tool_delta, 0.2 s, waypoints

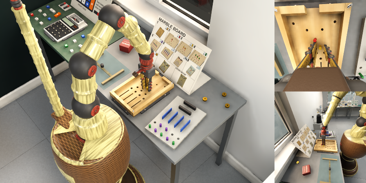R -17 1461 1242, 0 100 0, 65 0 -76, 25. Camera 1499, -4 77 64, 100 5 0

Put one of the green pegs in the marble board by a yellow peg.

R500500499500501500501
